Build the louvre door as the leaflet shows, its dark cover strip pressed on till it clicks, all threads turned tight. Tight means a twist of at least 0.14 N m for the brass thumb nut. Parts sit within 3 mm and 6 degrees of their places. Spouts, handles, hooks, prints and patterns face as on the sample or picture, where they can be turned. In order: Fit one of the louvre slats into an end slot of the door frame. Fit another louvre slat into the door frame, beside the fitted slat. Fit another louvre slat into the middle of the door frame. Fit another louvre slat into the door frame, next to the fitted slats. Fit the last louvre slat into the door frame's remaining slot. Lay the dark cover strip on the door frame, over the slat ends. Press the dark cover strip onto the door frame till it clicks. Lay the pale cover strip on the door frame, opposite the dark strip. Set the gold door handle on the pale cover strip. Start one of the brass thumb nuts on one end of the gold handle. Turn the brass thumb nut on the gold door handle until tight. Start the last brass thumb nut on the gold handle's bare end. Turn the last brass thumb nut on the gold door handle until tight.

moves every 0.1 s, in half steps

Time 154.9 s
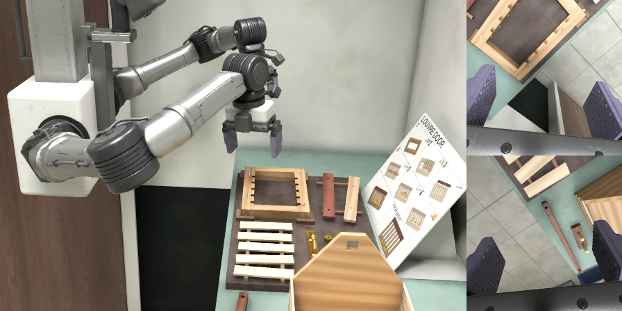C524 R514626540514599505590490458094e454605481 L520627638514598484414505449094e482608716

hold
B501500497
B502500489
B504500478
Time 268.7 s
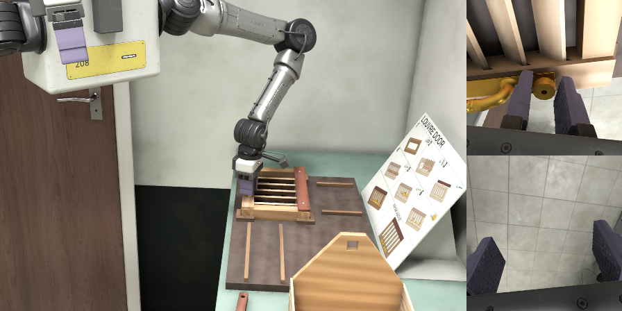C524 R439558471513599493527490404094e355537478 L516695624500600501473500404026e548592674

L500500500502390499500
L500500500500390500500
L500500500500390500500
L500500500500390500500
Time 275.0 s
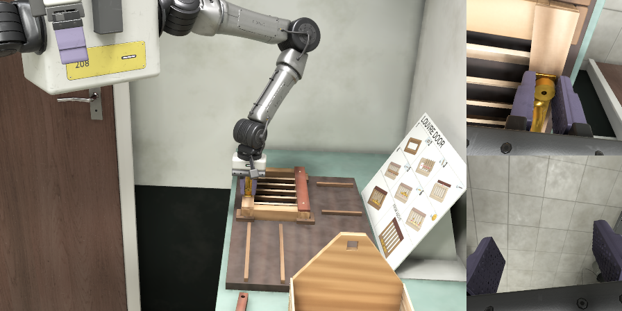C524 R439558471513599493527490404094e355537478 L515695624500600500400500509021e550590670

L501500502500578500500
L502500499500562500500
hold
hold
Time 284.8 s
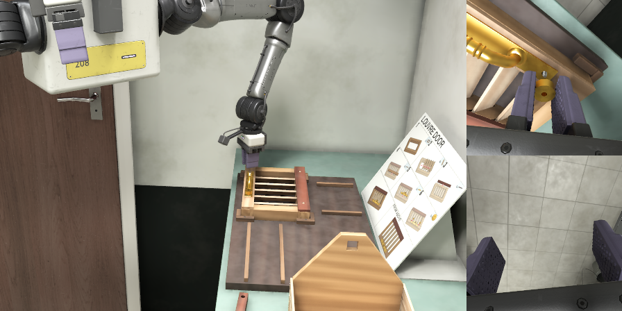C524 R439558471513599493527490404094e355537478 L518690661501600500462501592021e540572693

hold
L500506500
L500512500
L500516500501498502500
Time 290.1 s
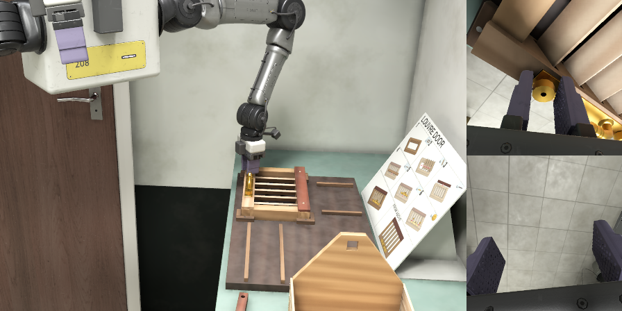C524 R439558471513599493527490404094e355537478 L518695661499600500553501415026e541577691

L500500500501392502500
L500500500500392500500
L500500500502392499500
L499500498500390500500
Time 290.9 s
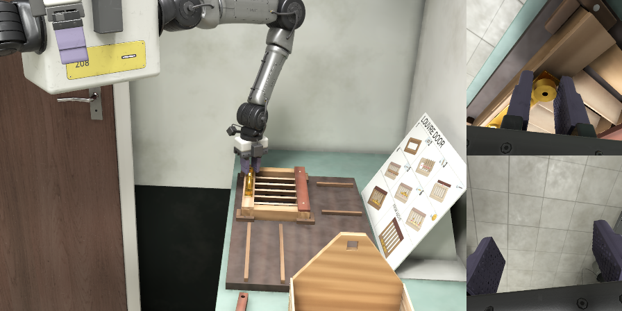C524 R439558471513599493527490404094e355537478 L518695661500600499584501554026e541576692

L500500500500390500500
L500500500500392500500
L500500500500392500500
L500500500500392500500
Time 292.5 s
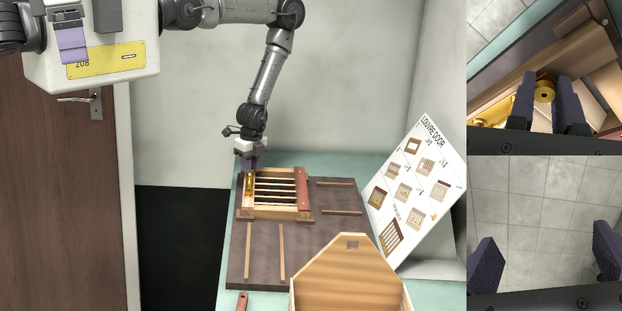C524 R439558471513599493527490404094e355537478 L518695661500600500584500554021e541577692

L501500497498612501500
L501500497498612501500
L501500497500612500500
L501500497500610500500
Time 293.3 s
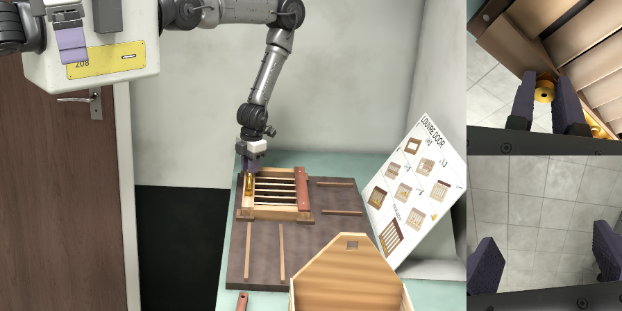C524 R439558471513599493527490404094e355537478 L518695661500600501551501414021e541577692

L501498497500610500500
L499498498500610500500
L499498498500610500500
L501498497500610500500
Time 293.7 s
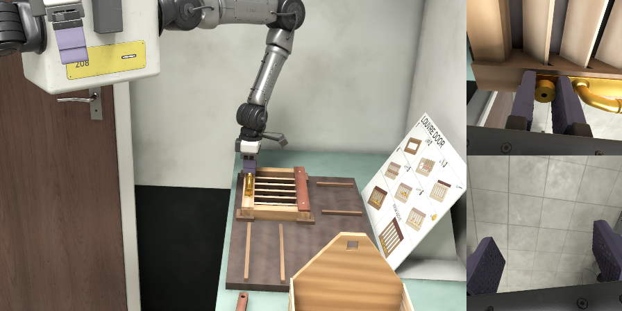C524 R439558471513599493527490404094e355537478 L518695661500600501474501403021e541577692

L501498497500610500500
L501498497500610500500
L501498497500610500500
L502498499500610500500
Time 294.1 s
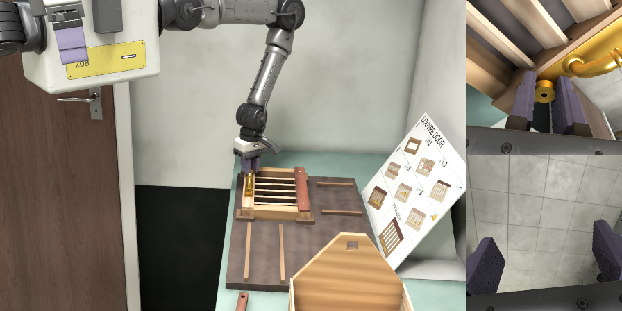C524 R439558471513599493527490404094e355537478 L518695661500600501412501452021e541577692

L502498499500610500500
L502498499500602500500
L502498499500566500500
L502498499500526500500
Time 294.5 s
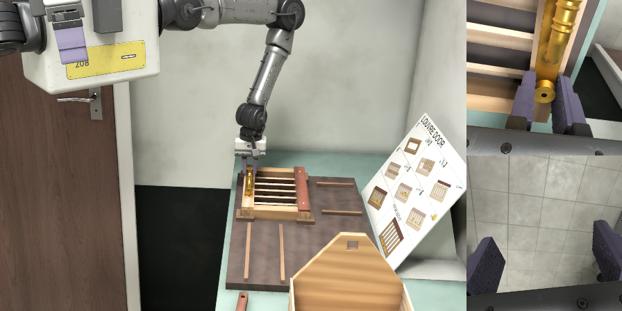C524 R439558471513599493527490404094e355537478 L518695661501600501400501508021e541577692

hold
hold
L502498499500502500510
L502498499500496500505
L502498499500458500500
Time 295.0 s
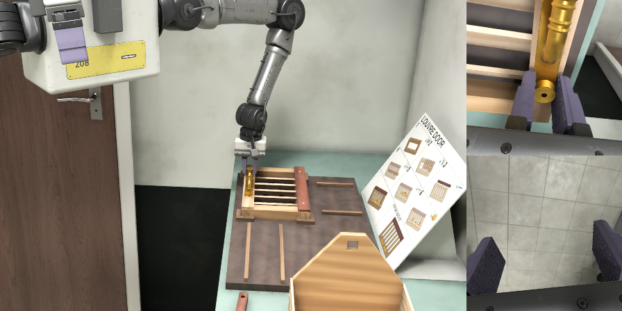C524 R439558471513599493527490404094e355537478 L518695661501600501400501509021e541577692

L502498499500416500500
L498500501500394500500
L498500501500390500500
L500500500500390500500
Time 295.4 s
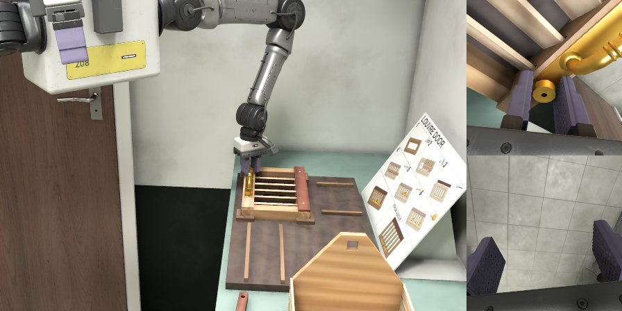C524 R439558471513599493527490404094e355537478 L518695661500600501418501443026e541577692

L500500500500390500500
L500500500500390500500
L500500500500390500500
L500500500500390500500
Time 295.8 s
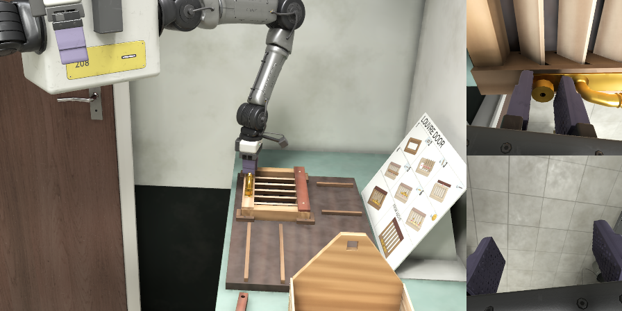C524 R439558471513599493527490404094e355537478 L518695661500600501483501401026e541577692

L498500501500390500500
L500500500500390500500
L500498500500390500500
L500498500500390500500
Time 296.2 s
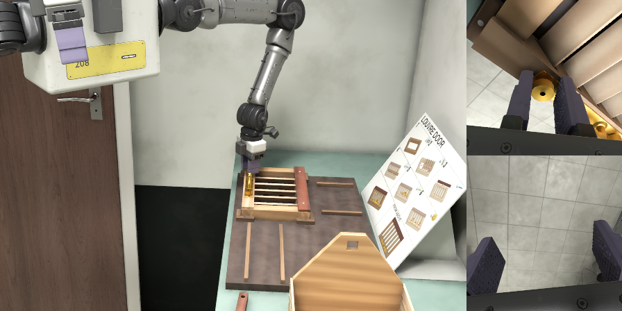C524 R439558471513599493527490404094e355537478 L518695661500600500559500419026e540576692

L500500500501390502500
L500500500501390502500
L500500500500390500500
L500500500500390500500
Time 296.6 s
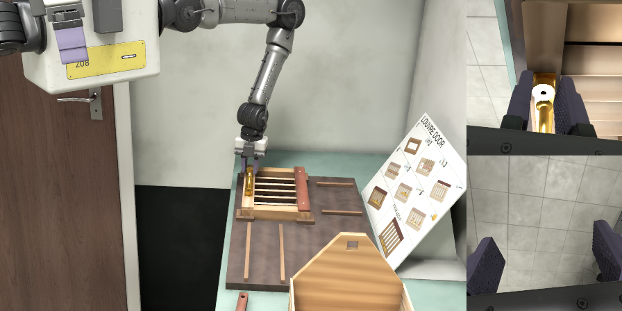C524 R439558471513599493527490404094e355537478 L518695661499600500599501487026e540576692

L500500500500390500500
L500500500502390499500
L500500500502390499500
L500500500500388500500
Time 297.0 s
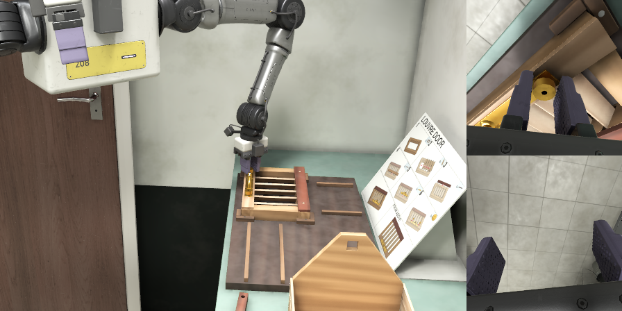C524 R439558471513599493527490404094e355537478 L518695661500600500579500562026e540576692

L500500500500388500500
L500500500500390500500
L500500500500392500500
L500498500500390500500
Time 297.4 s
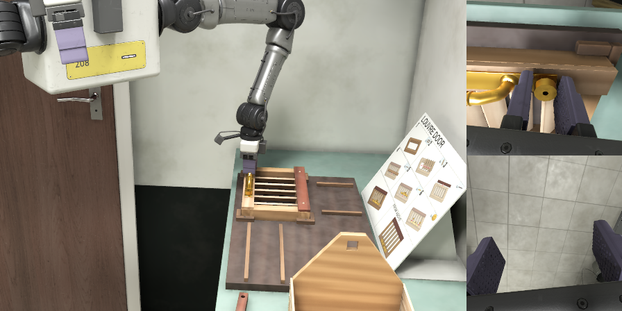C524 R439558471513599493527490404094e355537478 L518695661500600500510500600026e540576692

L500498500500396500489
L500500500500432500500
L500500500500480500500
L500500500500538500500
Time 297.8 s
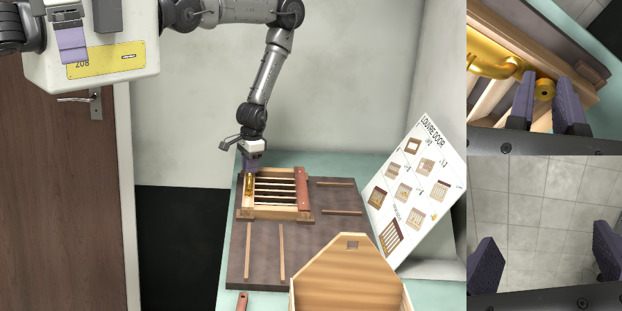C524 R439558471513599493527490404094e355537478 L518695661500600500462500592021e540576692

L501500497500584500500
L501500497500606500500
L501500497498610501493
L501500497498612501504
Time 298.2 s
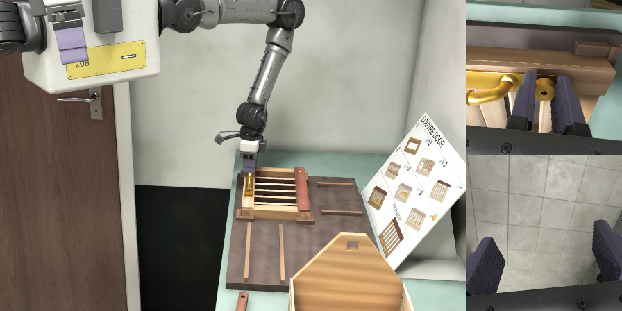C524 R439558471513599493527490404094e355537478 L518695661500600500528500596020e540576692

L501500497498612501500
L501500497498610501500
L501500497498610501500
L501500497498610501500
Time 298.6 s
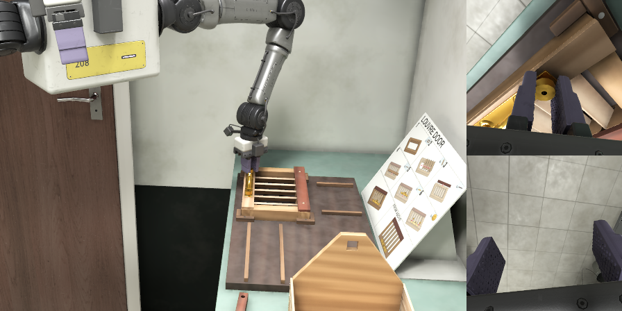C524 R439558471513599493527490404094e355537478 L518695661499600500589501546020e540576692

L501500497498610501500
L501500497498610501500
L501500497498610501500
L501500497498610501500
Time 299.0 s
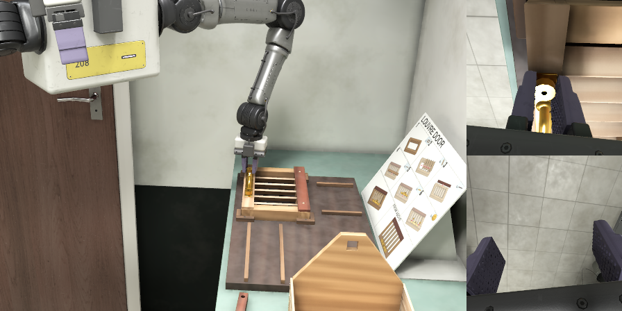C524 R439558471513599493527490404094e355537478 L518695661499600500595501469020e540576692

L501500497500610500500
L501500497500610500500
L502500499498610501500
L502500499498610501500
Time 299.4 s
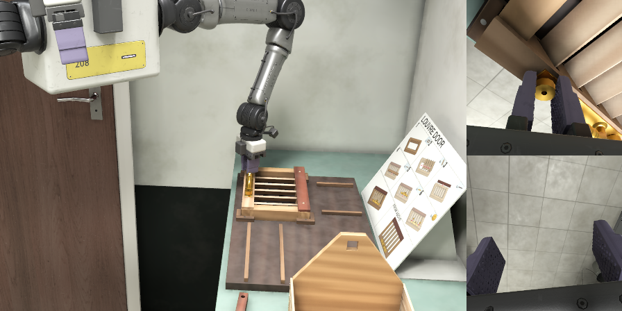C524 R439558471513599493527490404094e355537478 L518695661499600501543501410020e540576692

L502500499500610500500
L501500497500610500500
L501500497500610500500
L501500497500610500500
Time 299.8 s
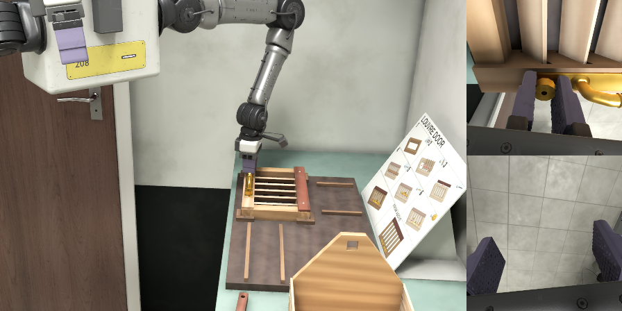C524 R439558471513599493527490404094e355537478 L518695661500600501466501406020e540577692

L501500497498610501500
L501500497498610501500
L501498497498610501500
L501498497498610501500
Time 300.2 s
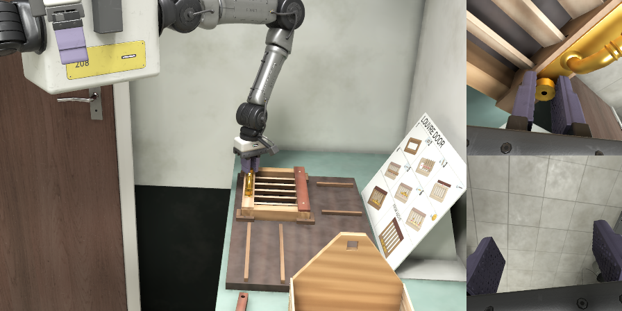C524 R439558471513599493527490404094e355537478 L518695661500600501409501459020e540577692

L501498497498602501500
L501498497498564501500
L501498497500526500500
hold
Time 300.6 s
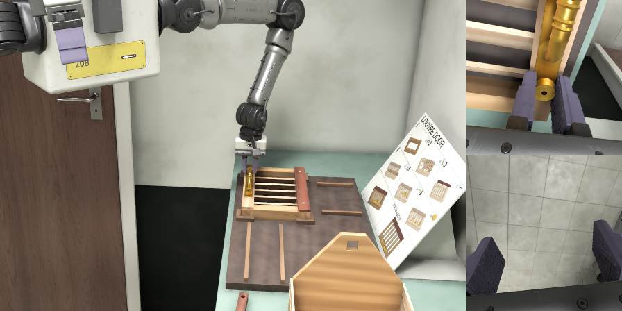C524 R439558471513599493527490404094e355537478 L518695661500600501400500507020e540577692

hold
L501498497498502501510
L501498497498496501506
L501498497500458500500
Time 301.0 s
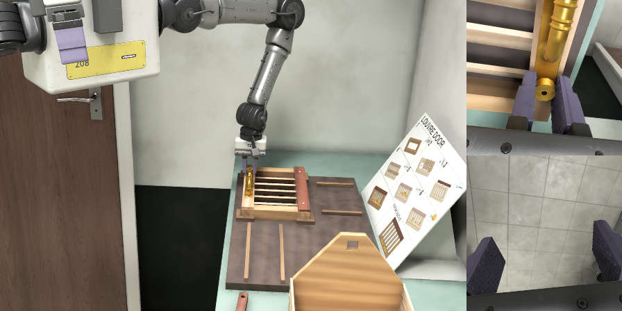C524 R439558471513599493527490404094e355537478 L518695661500600501400500507020e540577692

L501498497500416500500
L501498497500392500500
L499500503500388500500
L499502503502390499500
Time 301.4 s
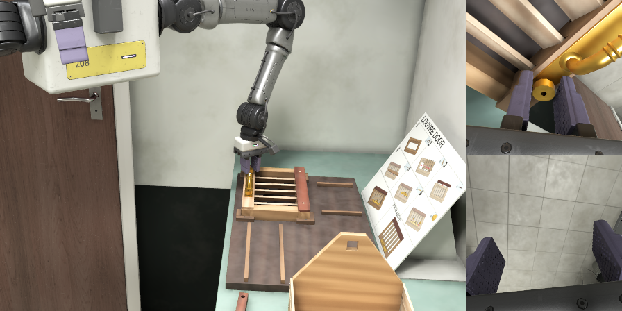C524 R439558471513599493527490404094e355537478 L518695661500600501419500442026e540576692

L500500500502390499500
L499500498500388500500
L500500500500390500500
L501500502500390500500
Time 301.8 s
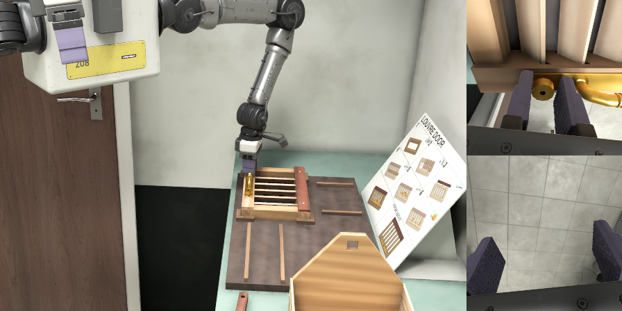C524 R439558471513599493527490404094e355537478 L518695661499600501476501403026e540576692

L500500500500390500500
L500500500500390500500
L500500500500390500500
L500500500502390499500
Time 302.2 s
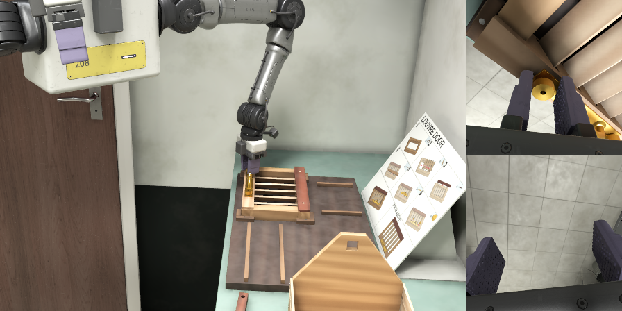C524 R439558471513599493527490404094e355537478 L518695661499600500561501421026e540576692

L500500500502390499500
L499500498500390500500
L500500500500390500500
L500500500500390500500
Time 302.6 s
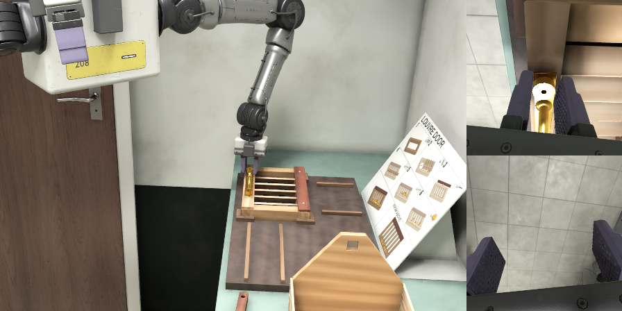C524 R439558471513599493527490404094e355537478 L518695661499600500599501489026e540576692

L500500500500390500500
L500500500500390500500
L500500500500390500500
L500500500500390500500
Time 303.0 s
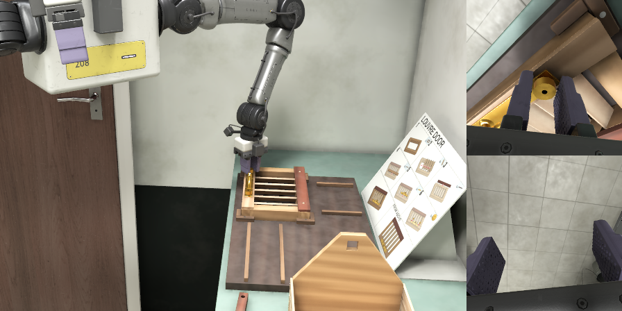C524 R439558471513599493527490404094e355537478 L518695661500600500577501563026e540576692

L500500500500390500500
L500500500500390500500
L500500500500390500500
L500500500500390500500
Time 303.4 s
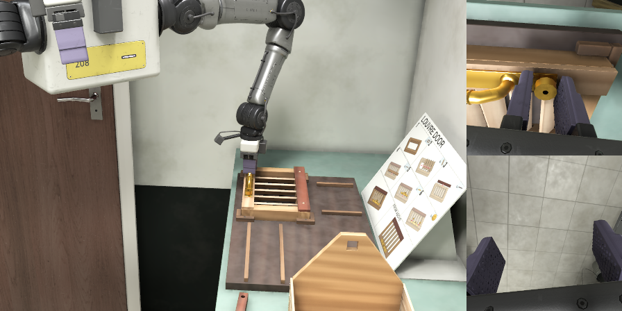C524 R439558471513599493527490404094e355537478 L518695661500600500508500600026e540576692

L500500500500396500489
L500500500500432500500
L500500500500478500500
L500500500500538500500
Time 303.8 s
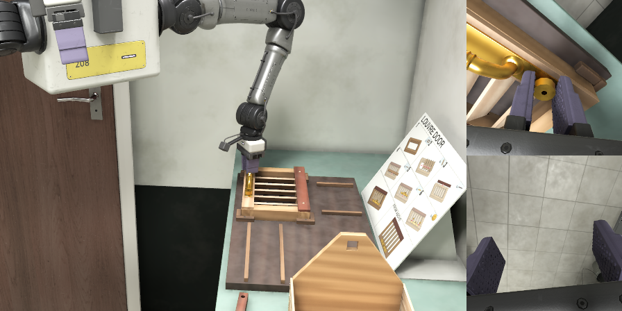C524 R439558471513599493527490404094e355537478 L518695661500600500460500592022e540576692

L501500497500584500500
L501500497500606500500
L501500497500612500492
L501500497498612501500
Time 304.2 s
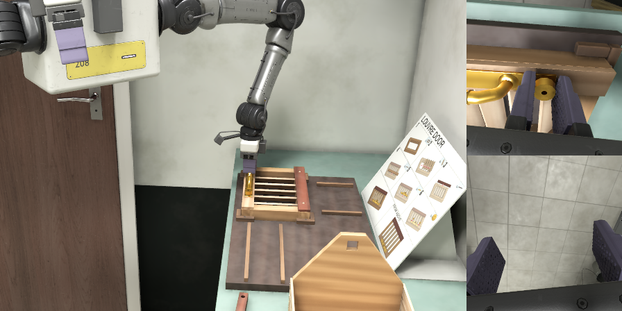C524 R439558471513599493527490404094e355537478 L518695661500600500527500596021e540576692

L501500497498610501500
L501500497500610500500
L501498497498610501500
L501498497498612501500
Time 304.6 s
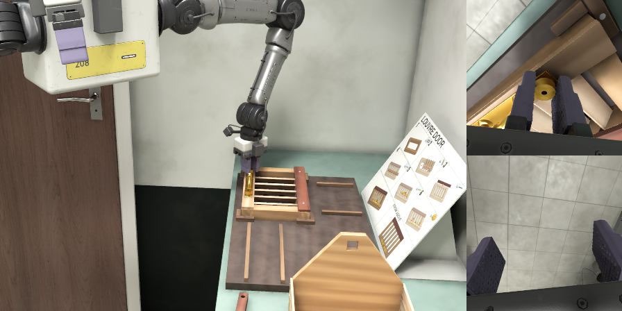C524 R439558471513599493527490404094e355537478 L518695661500600500588500547021e540576692

L501498497500610500500
L501498497500610500500
L501498497498610501500
L502498499498610501500
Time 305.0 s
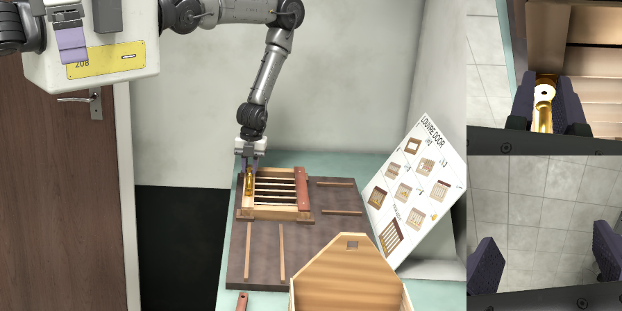C524 R439558471513599493527490404094e355537478 L518695661499600500595501470021e540576692

L502498499500610500500
L502498499500610500500
L502498499500612500500
L502498499500612500500
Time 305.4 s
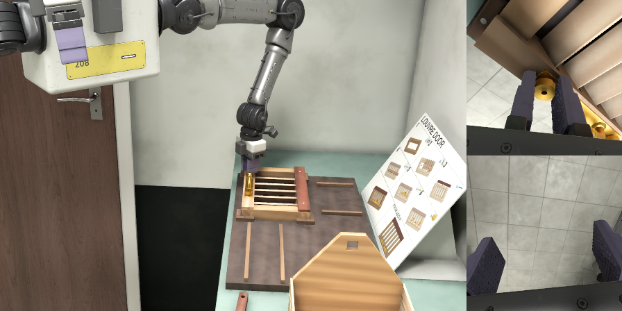C524 R439558471513599493527490404094e355537478 L518695661499600501544501410021e540576692

L502498499500610500500
L501498497500610500500
L501498497500610500500
L501498497500612500500
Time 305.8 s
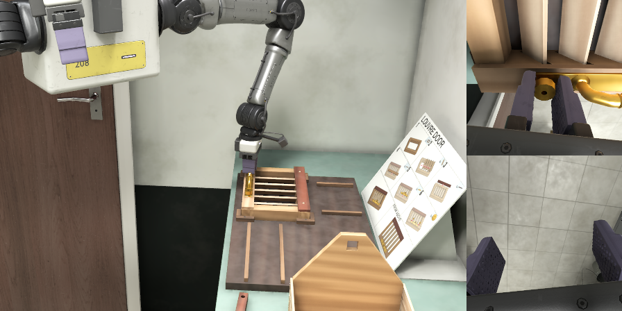C524 R439558471513599493527490404094e355537478 L518695661500600501467501406021e540577692

L501498497500612500500
L501498497500610500500
L501498497500602500500
L501498497500566500500
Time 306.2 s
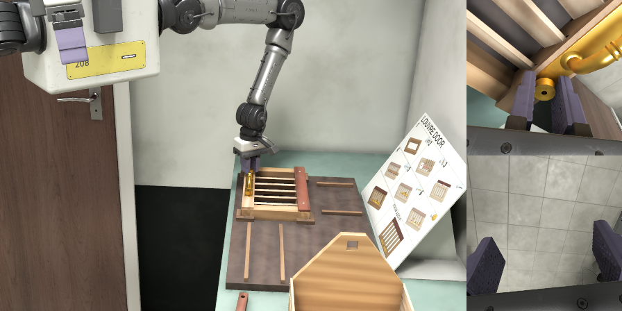C524 R439558471513599493527490404094e355537478 L518695661500600501410501457021e540577692

hold
hold
hold
L501498497500542500500
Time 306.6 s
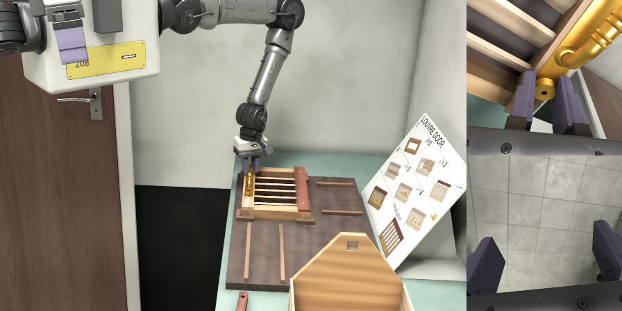C524 R439558471513599493527490404094e355537478 L518695661500600501405501468021e540577692

L501498497500578500500
L501498497500562500500
hold
hold
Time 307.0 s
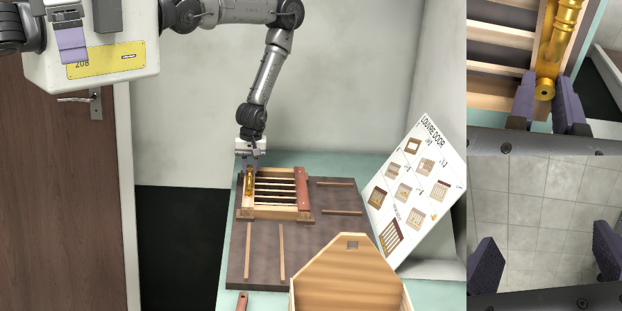C524 R439558471513599493527490404094e355537478 L518695661501600501400501505021e540577692

hold
L501498497500502500510
L501498497500496500505
L501498497500458500500
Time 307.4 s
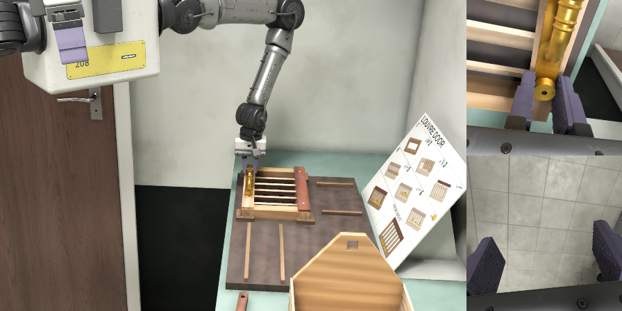C524 R439558471513599493527490404094e355537478 L518695661501600501400501502027e540577692

L501498497500416500500
L500500500500394500500
L498500501500390500500
L500500500500392500500
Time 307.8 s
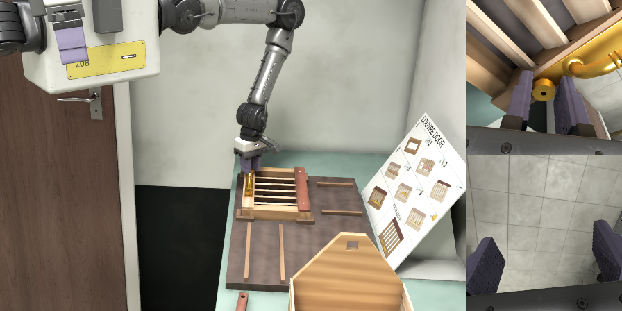C524 R439558471513599493527490404094e355537478 L518695661500600501426501433026e540577692

L500500500500392500500
L501500502500390500500
L499500503500390500500
L500500500500390500500
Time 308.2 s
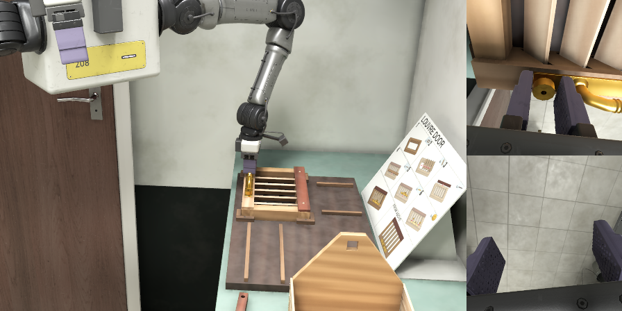C524 R439558471513599493527490404094e355537478 L518695661499600501496501400026e540576692

L500500500500392500500
L500500500500390500500
L500500500502390499500
L500500500502390499500
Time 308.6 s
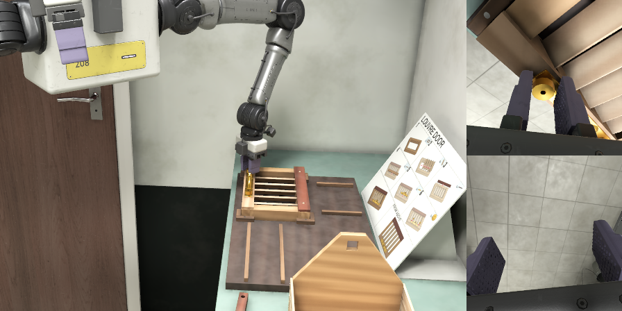C524 R439558471513599493527490404094e355537478 L518695661499600501569501428026e540576692

L499500498500390500500
L500500500500390500500
L500500500500392500500
L500500500500392500500
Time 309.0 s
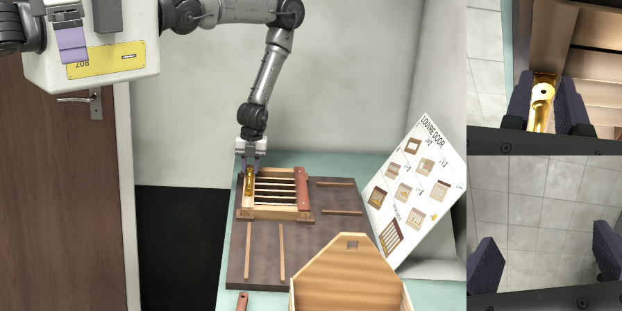C524 R439558471513599493527490404094e355537478 L518695661499600500600501499026e540576692

L500500500500390500500
L500500500500390500500
L500500500500390500500
L500500500500390500500
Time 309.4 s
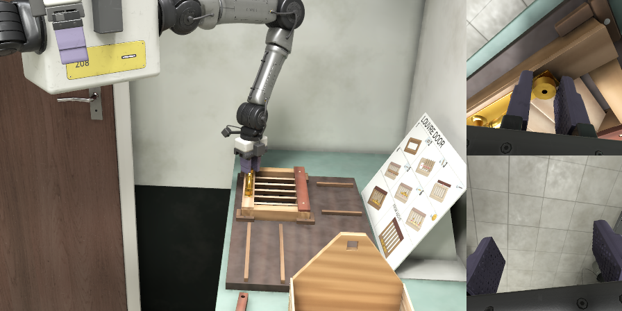C524 R439558471513599493527490404094e355537478 L518695661500600500570500571026e540576692

L500500500500392500500
L500500500500390500500
L500500500500390500500
L500500500500390500500
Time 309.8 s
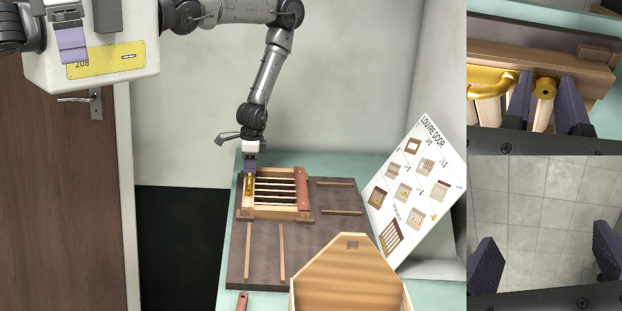C524 R439558471513599493527490404094e355537478 L518695661500600500498500600026e540576692

L500498500500398500488
L500498500500432500500
L500500500500478500500
L500500500500538500500
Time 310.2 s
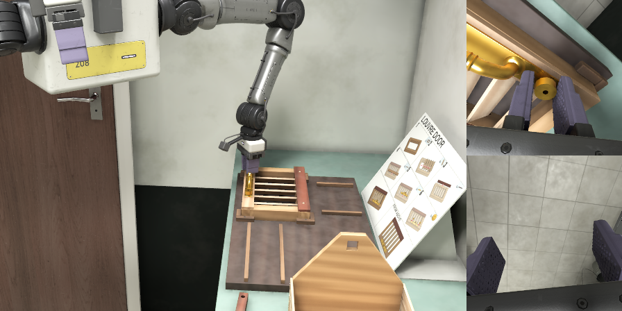C524 R439558471513599493527490404094e355537478 L518695661500600500460500592024e540576692

L500500500500584500500
L501500497500606500500
L501500497500610500500
L501500497498610501493
